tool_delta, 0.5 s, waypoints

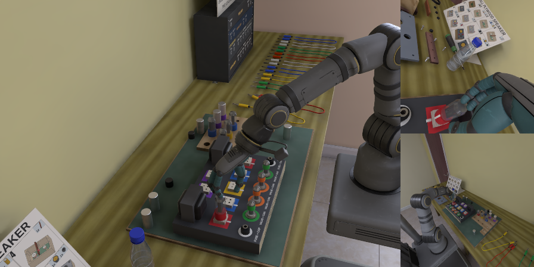R 33 635 702, -2 100 -1, -95 -3 -32, 30, tips 13 18 105, 18 61 105, 3 60 105. Base. Camera 781, -3 55 83, 100 5 0

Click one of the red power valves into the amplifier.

R457480466504500500506t500498500i499503501m501504501 B500500500
